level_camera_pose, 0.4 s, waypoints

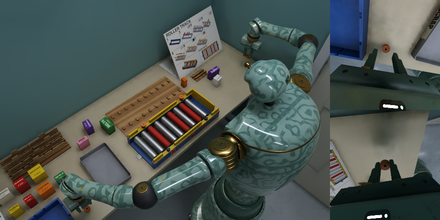R 513 1157 1333, 0 100 1, 79 1 -61, 25. L -329 1225 438, 0 100 0, 73 0 68, 42. Base. Camera 2134, 1 79 62, 100 -1 0
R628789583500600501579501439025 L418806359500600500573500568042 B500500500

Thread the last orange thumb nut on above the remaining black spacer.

R612789563500600500594500465000
